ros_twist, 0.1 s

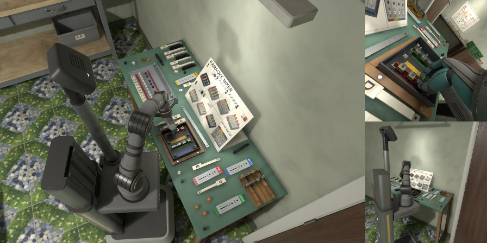R 255 298 51, 1 4 -100, 35 -94 -4, 10, tips 12 28 104, 20 50 105, 5 51 105. Base. Camera 260 -355 1247, 4 51 -86, 100 -5 1

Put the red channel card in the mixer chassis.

twist: {linear: {x: -0.005, y: 0.002, z: 0.036}, angular: {x: 0.00, y: 0.00, z: 0.00}}
gripper: {position: 0.010}
thumb: {thumb_x: 0.000, thumb_y: 0.000, thumb_z: 0.000}
index: {index_x: 0.000, index_y: 0.000, index_z: 0.000}
middle: {middle_x: 0.000, middle_y: 0.000, middle_z: 0.000}
cmd_vel: {linear: {x: 0.000, y: 0.000}, angular: {z: 0.00}}
